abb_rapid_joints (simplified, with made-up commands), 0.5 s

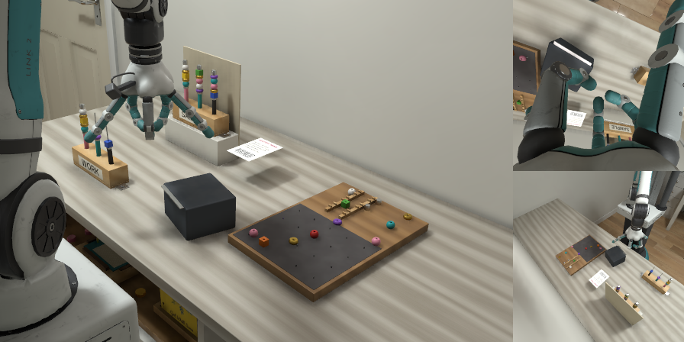R joints -35 12 110 0 58 -20, 450 275 187, 0 1 -100, 58 81 1, 22, tips 0 -19 133, 111 -36 131, 11 15 132, -11 16 132, -113 -37 129. Torso joints 614. Base. Camera -111 -565 622, 64 62 -46, 71 -70 3
MoveAbsJ [-34.9,11.6,110.3,0.3,57.7,-19.7], v10, fine, tool0;
g_MoveTo 21.6;
Set_thumb [0.0,-18.5,132.5];
Set_index [111.4,-36.1,130.6];
Set_middle [10.6,15.3,132.1];
Set_ring [-11.3,15.6,132.2];
Set_little [-112.7,-36.6,129.0];
Set_torso [614.5];
Set_base [0.0,0.0,0.0];

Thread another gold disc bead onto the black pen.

MoveAbsJ [-18.1,9.5,118.7,0.0,51.4,-9.2], v300, fine, tool0;
g_MoveTo 21.7;
Set_thumb [0.0,-18.6,132.6];
Set_index [113.5,-37.0,128.4];
Set_middle [10.7,15.3,132.0];
Set_ring [-11.0,15.2,132.1];
Set_little [-112.9,-36.1,129.2];
Set_base [0.0,0.1,0.0];
